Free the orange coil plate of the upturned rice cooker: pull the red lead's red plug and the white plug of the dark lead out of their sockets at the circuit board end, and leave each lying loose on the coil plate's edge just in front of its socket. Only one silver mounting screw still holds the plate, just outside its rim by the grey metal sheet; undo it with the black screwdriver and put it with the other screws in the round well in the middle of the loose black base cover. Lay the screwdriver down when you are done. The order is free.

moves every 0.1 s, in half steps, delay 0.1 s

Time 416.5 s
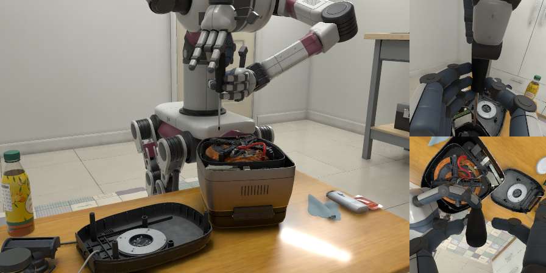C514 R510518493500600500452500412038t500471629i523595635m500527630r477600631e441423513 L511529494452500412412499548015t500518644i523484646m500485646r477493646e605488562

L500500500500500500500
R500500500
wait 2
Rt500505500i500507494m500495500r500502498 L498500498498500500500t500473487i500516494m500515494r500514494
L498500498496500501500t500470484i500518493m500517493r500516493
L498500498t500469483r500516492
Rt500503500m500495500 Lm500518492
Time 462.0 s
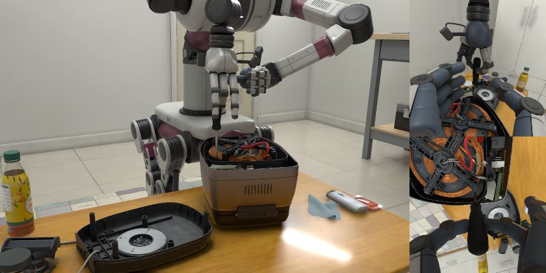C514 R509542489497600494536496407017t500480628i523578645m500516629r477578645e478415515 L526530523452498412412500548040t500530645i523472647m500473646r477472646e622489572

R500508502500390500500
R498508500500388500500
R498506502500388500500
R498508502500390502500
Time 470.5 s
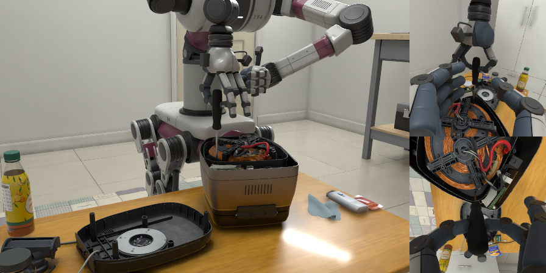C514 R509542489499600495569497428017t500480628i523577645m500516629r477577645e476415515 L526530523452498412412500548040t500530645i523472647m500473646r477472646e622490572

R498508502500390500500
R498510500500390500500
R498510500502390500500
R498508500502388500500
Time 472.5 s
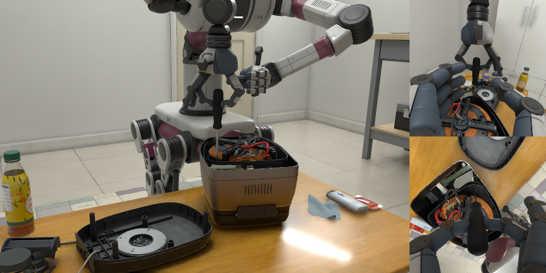C514 R508542489498600507408496539017t500480628i523577645m500516629r477577645e446438504 L526530523452498412412500548040t500530645i523472647m500473646r477472646e622490572

R500494500
R500486502500506500500e486504503
R500488502498542500500e467526500
R498496502498582500500t500516490i500499500m500473481r500499501e471528499
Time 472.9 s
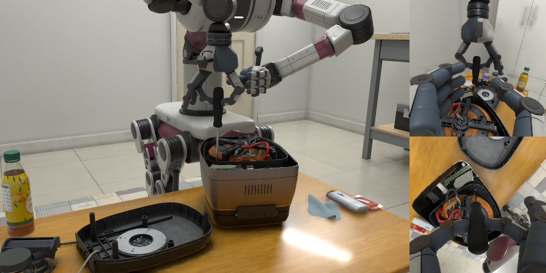C514 R508539489499600506413496550017t500481629i523577645m500516630r477577645e443440505 L526530523452498412412500548040t500530645i523472647m500473646r477472646e622489572

R500502500500602500500t500513493i500497501m500478486r500497502
R502500502500606500500i500498500m500477485r500498501
R501498504500608500500t500516491i500501500m500474482r500499500
R500500502500608500500t500518489m500472479r500501499e501484506
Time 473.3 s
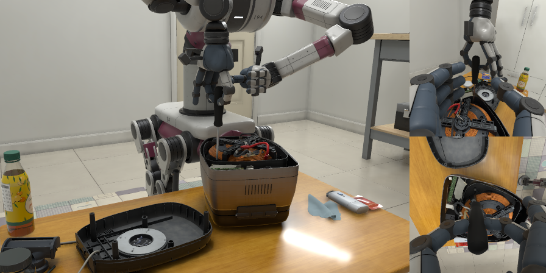C514 R508539490503600505463496593017t500480629i523575646m500515630r477575646e441440505 L526530523452498412412500548040t500530645i523472647m500473646r477472646e622489572

R502500500500608500500t500519488m500470477r500502499
R502500502500608500500
R502502502502608500500e513480504
R502502500500608500500e511486502
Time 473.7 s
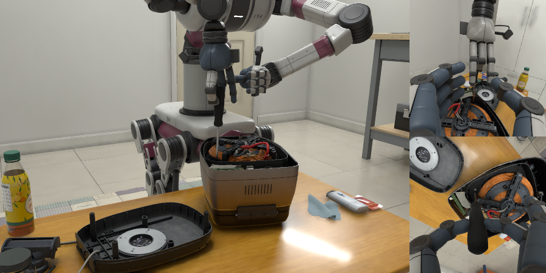C514 R508540490506600501549496587017t500480629i523577646m500516630r477577645e443434507 L526530523452498412412500548040t500530645i523472647m500473646r477472646e622489572

R502500498500608500500
R502498500500608500500
R502498500500608500500
R500500500500608500500e531476504
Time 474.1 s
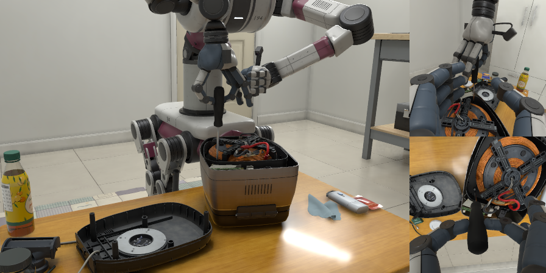C514 R509540490505600496596497527017t500480629i523577646m500515630r477577645e448429508 L526530523452498412412500548040t500530645i523472647m500473646r477472646e622490572

R502500498500608500500
R500500498500608500500
R500500498500608500500
R500500498500608500500e540480507
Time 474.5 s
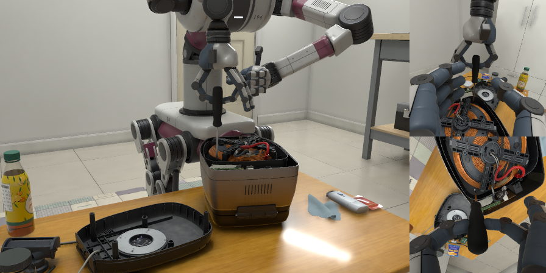C514 R509540489501600494591497459017t500480629i523577646m500515630r477577645e454425509 L526530523452498412412500548040t500530645i523472647m500473646r477472646e622490572

R500500498500608500500
R500500498500606500500e538484507
R500500498500606500500
R498500500500608500500e541482510
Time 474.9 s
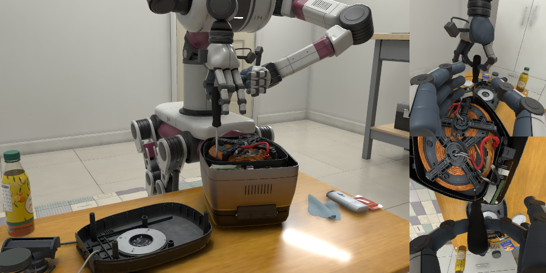C514 R508540489496600496526497403017t500480629i523577646m500515630r477577645e464420511 L526530523452498412412500548040t500530645i523472647m500473646r477472646e622490572

R498500500498608500500e536486509
R498500500498608500500
R498500500500606500500
R498498500500606500500
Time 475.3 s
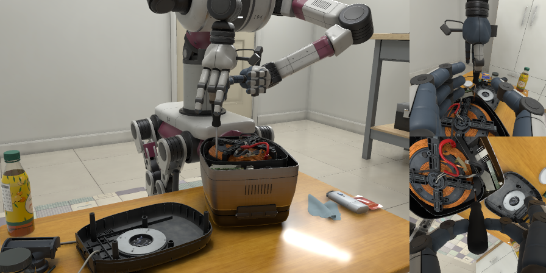C514 R508540489494600499449496414017t500480629i523577646m500515630r477577645e472417513 L526530523452498412412500548040t500530645i523472647m500473646r477472646e622490572

R498500500500608500500e531490510
R498500500500608500500
R498500500500606500500
R500500502500598500500
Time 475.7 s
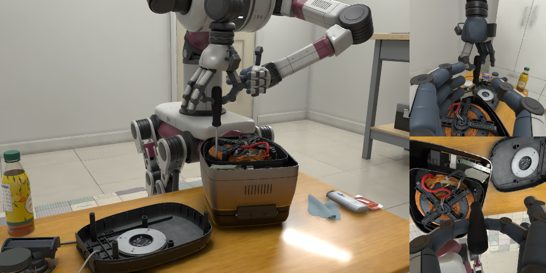C514 R507540489495600504406496467017t500480629i523577646m500515630r477577645e477415515 L526530523452498412412500548040t500530645i523472647m500473646r477472646e622490572

R500500502500562500500
R500500500500524500500
hold
Rt500516490i500499500m500473481r500499501
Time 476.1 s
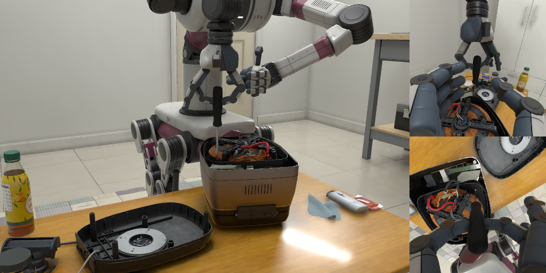C514 R508540489496600505400496504017t500480629i523577646m500515630r477577645e481414517 L526530523452498412412500548040t500530645i523472647m500473646r477472646e622490572

Rt500513493i500497501m500478486r500496502
Rt500509495i500497501m500483490
R498502500t500509496m500484491r500498500
R498508500i500501500r500501499
R500512500
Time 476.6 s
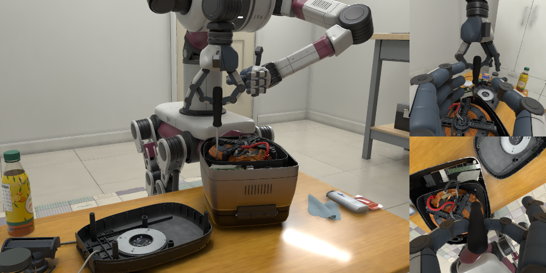C514 R507540489496600505400496504017t500480629i523575646m500515630r477574646e482414517 L526530523452498412412500548040t500530645i523472647m500473646r477472646e622490572

R500514500i500502499r500503499
R500514500
R498516500500500502500t500511494i500501499m500481489r500502499
R498512500t500513493m500478487
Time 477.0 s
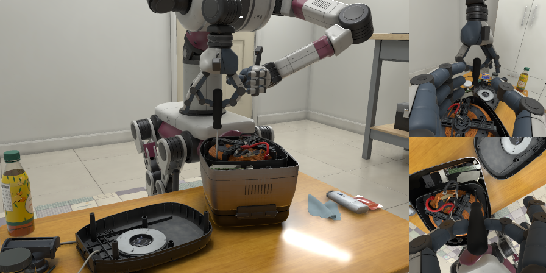C514 R508542489496600505400496504018t500480628i523576646m500516629r477576645e483415516 L526530523452498412412500548040t500530645i523472647m500473646r477472646e622489572

Rt500515493m500476485r500501500
R498508500t500517492i500501500m500473483
R500508500500476500500t500519490m500471480
R500506500500434500500t500520489m500470478
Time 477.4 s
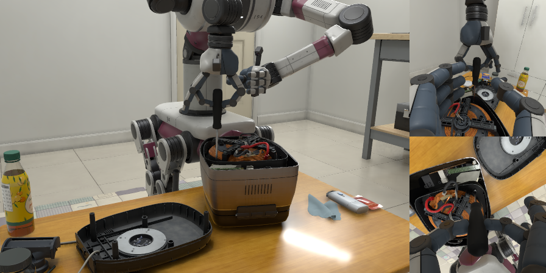C514 R507542489496600505400496502018t500480628i523578645m500516629r477578645e483415516 L526530523452498412412500548040t500530645i523472647m500473646r477472646e622490572

R500506500500402500500
R500508500500392500500
R500508500500390502500
R500508500502390502500
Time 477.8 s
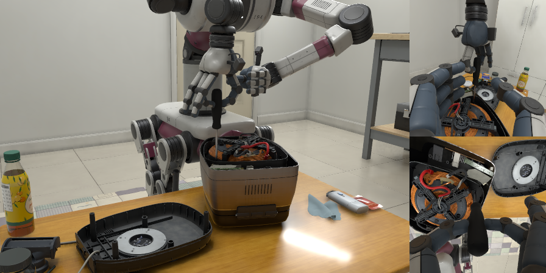C514 R508542489494600501427496432017t500480628i523578645m500516629r477578645e479416515 L526530523452498412412500548040t500530645i523472647m500473646r477472646e622490572

R500506500502390502500
R500508500500388500500
R502508502500388500500
R500508502500390500500
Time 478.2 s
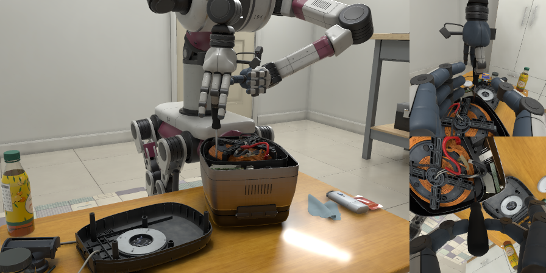C514 R508542489495600496497496400017t500480628i523578645m500516629r477578645e472418513 L526530523452498412412500548040t500530645i523472647m500473646r477472646e622490572

R500506502500390500500
R500508502500388500500
R500508502500388502500
R498508502500388502500
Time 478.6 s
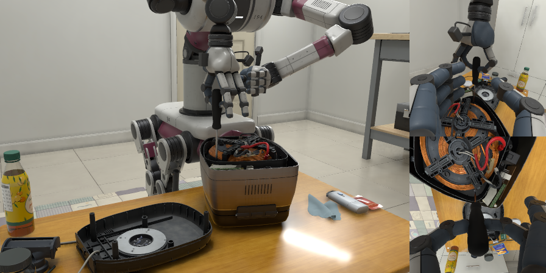C514 R509542489499600494569497428017t500480628i523578645m500516629r477578645e465420511 L526530523452498412412500548040t500530645i523472647m500473646r477472646e622490572

R498508502500390500500
R498510502502390500500
R498510500502390500500
R498508500500388500500
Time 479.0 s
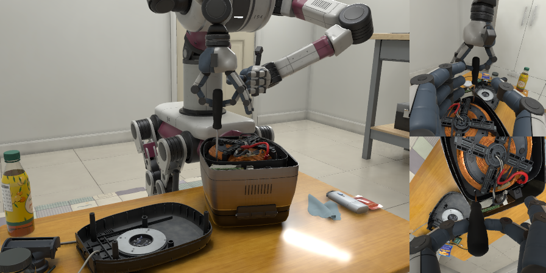C514 R509542489503600495599497488017t500480628i523578645m500516629r477578645e458424509 L526530523452498412412500548040t500530645i523472647m500473646r477472646e622489572

R498508500500388500500
R498510500500388500500
R498510500500390500500
R496508503500390500500
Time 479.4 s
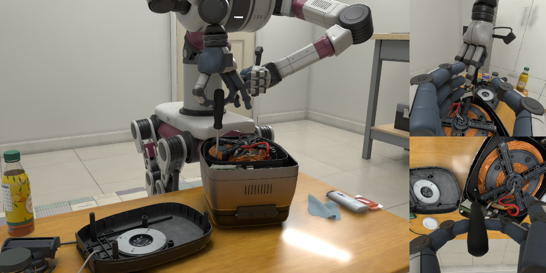C514 R508542490506600499571497570017t500480628i523578645m500516629r477578645e448430507 L526530523452498412412500548040t500530645i523472647m500473646r477472646e622490572

R496508501500390502500
R496510499500388502500
R498508500502388500500
R498510500502390500500
